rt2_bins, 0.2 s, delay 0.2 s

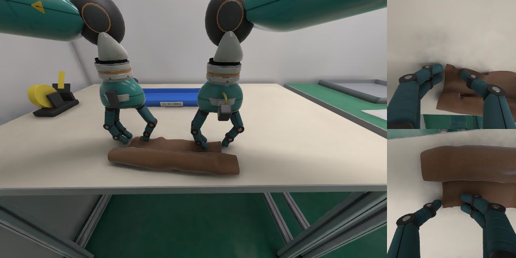R 445 -53 17, 1 0 -100, 2 100 0, 36, tips 0 -28 146, 12 25 146, -12 25 146. L 466 153 17, 1 1 -100, -2 -100 -1, 33, tips 0 26 145, 12 -24 147, -12 -25 147. Base. Head 0 34. Camera 194 0 225, 83 0 -56, 0 -100 0

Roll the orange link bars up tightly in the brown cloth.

0 128 130 128 128 128 128 209 128 131 128 128 126 128 128 126 128 128 126 128 128 128 128 217 128 126 128 128 131 128 128 130 128 128 128 128 128 128
